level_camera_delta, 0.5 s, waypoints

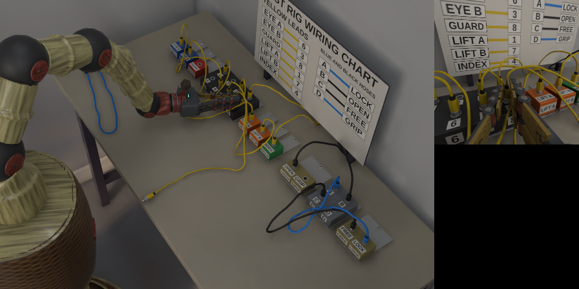R 60 1433 1351, 96 14 22, 23 -3 -97, 13. Base. Camera 1502, 1 78 63, 100 -1 0

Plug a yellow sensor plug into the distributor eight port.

R500499500500500500513 B500500500
